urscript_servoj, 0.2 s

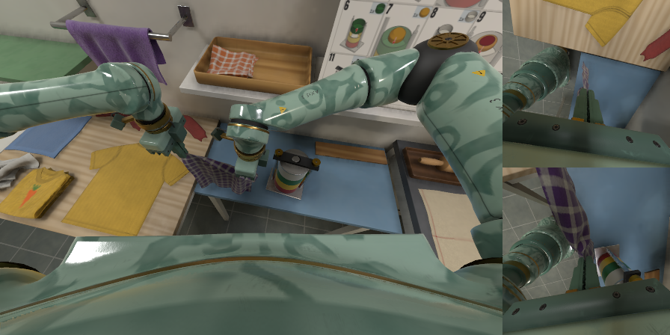R joints 92 11 -107 112 -129 91 0, 337 1 221, 7 -1 -100, 97 -23 7, 2. L joints 84 53 -89 124 112 -101 1, 373 194 265, 2 -7 -100, 98 -21 3, 2. Torso joints 424. Base. Camera 105 0 663, 48 0 -88, -1 -100 0
servoj([1.6050, 0.1959, -1.8628, 1.9623, -2.2546, 1.5854, -0.0004]) # right
rq_move(250) # right
servoj([1.4582, 0.9198, -1.5521, 2.1706, 1.9605, -1.7572, 0.0100]) # left
rq_move(251) # left
set_torso([0.424])
set_base([0.000, 0.000, 0.0000])

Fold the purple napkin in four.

servoj([1.6012, 0.1918, -1.8705, 1.9561, -2.2620, 1.5832, 0.0009]) # right
rq_move(255) # right
servoj([1.4479, 0.9175, -1.5528, 2.1710, 1.9385, -1.7491, 0.0098]) # left
rq_move(255) # left
set_base([0.000, 0.000, 0.0003])
